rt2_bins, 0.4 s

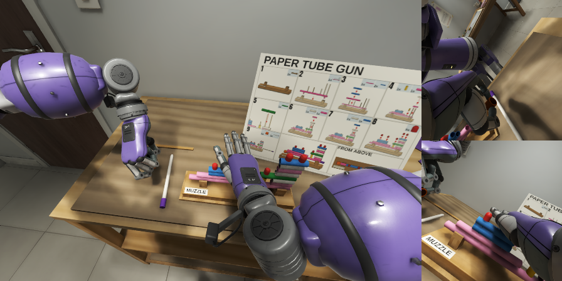R 410 106 59, 37 31 -88, 78 41 47, 29, tips 55 104 74, 27 143 97, 5 153 102, -18 145 98. L 328 284 73, 21 -32 -92, 93 36 8, 7, tips 18 -31 107, 18 -61 108, 7 -45 63, -10 -43 56. Base. Head 28 46. Camera 174 38 433, 61 33 -72, 47 -88 0

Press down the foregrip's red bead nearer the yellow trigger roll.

0 128 128 123 128 128 128 176 128 128 128 128 128 128 128 128 128 128 128 128 128 128 128 128 128 128 255 128 128 128 128 128 128 128 128 128 128 128 128 128 128 128 128 128
